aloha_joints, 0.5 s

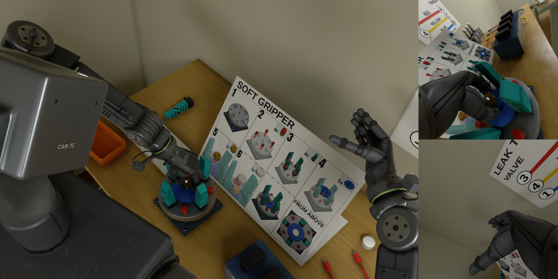R joints 8 54 3 117 107 -30 61, 515 -230 443, 17 97 17, 98 -15 -15, 81, tips 13 -10 103, 18 89 104, 3 90 105, -11 90 102, -24 88 86. L joints 91 41 -128 114 60 -20 18, 415 76 115, -1 0 -100, -35 94 1, 33, tips 12 -16 105, 20 -62 105, 5 -62 106, -8 -34 55, -18 -32 50. Torso joints 920. Base. Camera -19 -284 998, 52 35 -78, 56 -83 0
[1.581, 0.724, -2.236, 1.989, 1.055, -0.345, 0.323, 0.41, 0.012, -0.016, 0.105, 0.020, -0.062, 0.105, 0.005, -0.062, 0.106, -0.008, -0.034, 0.055, -0.018, -0.032, 0.050, 0.144, 0.938, 0.051, 2.034, 1.874, -0.531, 1.073, 1.00, 0.013, -0.010, 0.103, 0.018, 0.089, 0.104, 0.003, 0.090, 0.105, -0.011, 0.090, 0.102, -0.024, 0.088, 0.086, 0.920, 0.000, 0.000, 0.000]

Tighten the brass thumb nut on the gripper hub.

[1.166, 0.793, -1.801, 2.158, 0.412, -1.015, 1.224, 0.41, 0.012, -0.017, 0.105, 0.020, -0.062, 0.105, 0.005, -0.062, 0.106, -0.008, -0.034, 0.055, -0.018, -0.032, 0.050, 0.147, 0.940, 0.050, 2.034, 1.873, -0.530, 1.077, 1.00, 0.013, -0.010, 0.103, 0.018, 0.089, 0.104, 0.003, 0.090, 0.105, -0.011, 0.090, 0.102, -0.024, 0.088, 0.086, 0.919, 0.000, 0.000, 0.000]
